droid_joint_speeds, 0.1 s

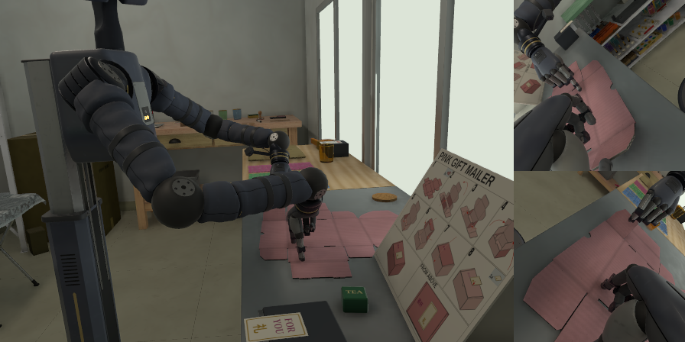R joints 39 35 -50 81 84 -72 -68, 499 -142 14, 0 0 -100, -8 100 0, 64, tips 16 -8 124, 15 99 126, 6 43 74, -10 40 67, -21 39 60. L joints 48 42 -66 91 96 -60 -63, 470 114 46, 0 -8 -100, 9 99 -8, 32, tips 16 -14 107, 16 -78 107, 6 -43 74, -10 -40 66, -21 -39 60. Torso joints 740. Base. Camera 380 -1100 442, 3 97 -22, 100 -4 -6

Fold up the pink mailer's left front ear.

[0.01, -0.01, -0.01, -0.01, -0.01, 0.00, 0.00, 0.32, 0.000, 0.000, 0.000, 0.000, 0.000, 0.000, 0.000, 0.000, 0.000, 0.000, 0.000, 0.000, 0.000, 0.000, 0.000, 0.13, -0.21, -0.09, 0.11, -0.18, 0.04, 0.39, 0.70, 0.006, -0.011, 0.001, 0.000, 0.000, 0.000, 0.000, 0.000, 0.000, 0.000, 0.000, 0.000, 0.000, 0.000, 0.000, 0.001, 0.000, 0.000, 0.00]
